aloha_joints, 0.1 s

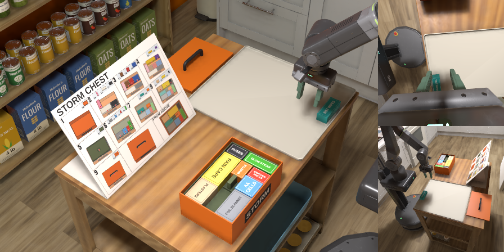R joints -10 21 115 -1 41 -79, 406 -10 150, 6 -1 -100, 100 0 6, 45. Torso joints 506. Camera -39 1092 1215, 44 -54 -71, -80 -60 -4
[-0.172, 0.369, 1.999, -0.025, 0.714, -1.379, 0.41, 0.506]

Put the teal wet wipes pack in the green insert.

[-0.011, 0.387, 1.997, -0.010, 0.723, -1.551, 0.41, 0.505]
